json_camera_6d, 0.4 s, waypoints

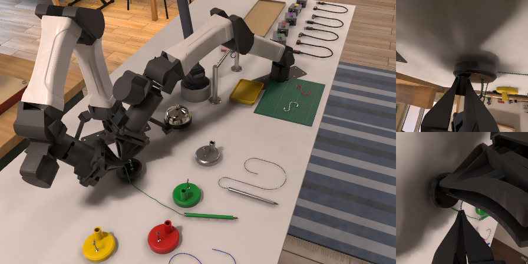R -191 77 905, 71 47 52, 67 -67 -32, 2. L -190 69 958, -57 80 18, 56 53 -63, 16. Camera 714, -3 -75 -66
{"right": {"position": [-0.191, 0.077, 0.905], "rotation": [-0.200, -0.577, 0.792, 0.671, -0.669, -0.319], "gripper": 0.002}, "left": {"position": [-0.190, 0.069, 0.958], "rotation": [0.602, 0.260, 0.755, 0.562, 0.535, -0.632], "gripper": 0.016}}

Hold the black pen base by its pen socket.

{"right": {"position": [-0.192, 0.079, 0.907], "rotation": [-0.200, -0.577, 0.792, 0.672, -0.669, -0.317], "gripper": 0.002}, "left": {"position": [-0.188, 0.075, 0.965], "rotation": [0.609, 0.246, 0.754, 0.563, 0.537, -0.629], "gripper": 0.006}}
